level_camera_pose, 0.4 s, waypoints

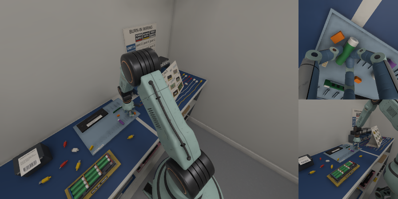R -157 657 502, 0 100 0, -64 0 -77, 11, tips 0 -20 147, 7 8 143, -6 8 143. Base. Camera 680, 0 70 71, 100 0 0
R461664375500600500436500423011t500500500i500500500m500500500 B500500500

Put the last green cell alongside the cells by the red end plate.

R461657374500600500436500423000t500515493i493492495m507491495
